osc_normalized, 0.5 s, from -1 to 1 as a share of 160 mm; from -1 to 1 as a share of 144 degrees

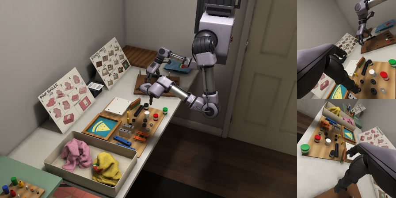R 417 -170 184, 0 0 -100, 53 85 0, 96, tips 15 -12 123, 26 105 124, 5 106 125, -11 40 66, -27 38 60. L 360 170 287, 22 -27 -94, -60 72 -35, 96, tips 15 12 123, 26 -105 124, 5 -106 125, -16 -106 122, -40 -102 103. Base. Camera -113 1736 1450, 23 -78 -59, -96 -29 1

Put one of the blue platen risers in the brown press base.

[0.000, 0.000, 0.000, 0.000, 0.000, 0.000, -1.00, 0.000, 0.000, 0.000, 0.000, 0.000, 0.000, 0.000, 0.000, 0.000, 0.000, 0.000, 0.000, 0.000, 0.000, 0.000, 0.000, 0.000, 0.000, 0.000, 0.000, 0.000, -1.00, 0.000, 0.000, 0.000, 0.000, 0.000, 0.000, 0.000, 0.000, 0.000, 0.000, 0.000, 0.000, 0.000, 0.000, 0.000, 0.171, 0.935, 0.043]
